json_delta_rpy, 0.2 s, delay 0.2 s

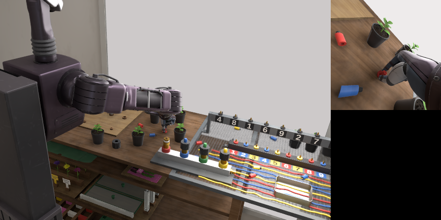R 622 -72 15, 0 0 -100, 96 27 0, 4, tips 13 26 104, 13 48 106, 6 37 55, -8 35 48, -18 35 43. Base. Camera -470 -746 773, 76 47 -45, 55 -84 5

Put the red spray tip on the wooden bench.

{"arm": {"grip": 0.07, "thumb": {"thumb_x": -0.9, "thumb_y": -6.1, "thumb_z": 1.0}, "index": {"index_x": -1.0, "index_y": 6.2, "index_z": 1.1}}}
